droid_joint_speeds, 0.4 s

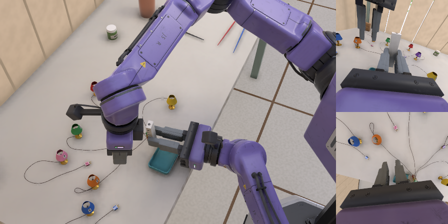R joints -56 137 -122 92 79 96 28, 558 -236 85, 10 -5 -99, -27 -96 2, 20. L joints 50 -5 98 95 -48 67 63, 468 -264 71, 80 -59 -3, -59 -80 11, 19. Torso joints 591. Camera 590 196 774, -20 -58 -79, -94 33 -1

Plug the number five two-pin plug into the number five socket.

[-0.22, 0.13, 0.13, 0.02, 0.00, -0.65, -0.46, 0.79, -0.02, 0.00, 0.01, 0.00, -0.01, -0.01, -0.02, 1.00, 0.000]
